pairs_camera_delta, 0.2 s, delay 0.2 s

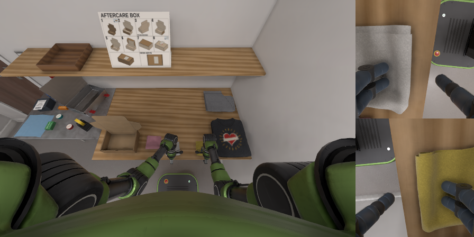R 215 310 976, 0 48 88, 0 -88 48, 65, tips 0 -37 145, 12 45 146, -12 45 146. L -46 310 975, 0 47 88, 0 88 -47, 64, tips 0 38 145, 12 -44 146, -12 -43 146. Base. Head 0 60. Camera 1017, 0 -50 -87

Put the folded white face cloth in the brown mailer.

R: position x=+0 y=+19 z=+2 rotation rx=+16.0 ry=+0.2 rz=-0.1 grip=-11 thumb thumb_x=+0 thumb_y=+4 thumb_z=+1 index index_x=+0 index_y=-4 index_z=+1 middle middle_x=+0 middle_y=-5 middle_z=+1 | L: position x=-1 y=+19 z=+3 rotation rx=+15.9 ry=-0.1 rz=+0.1 grip=-7 thumb thumb_x=+0 thumb_y=-6 thumb_z=+0 index index_x=+0 index_y=+4 index_z=+0 middle middle_x=+0 middle_y=+5 middle_z=+0 | base forward=+0 left=+0 turn_left=+0.0 | head pan=-0.1 tilt=+0.0
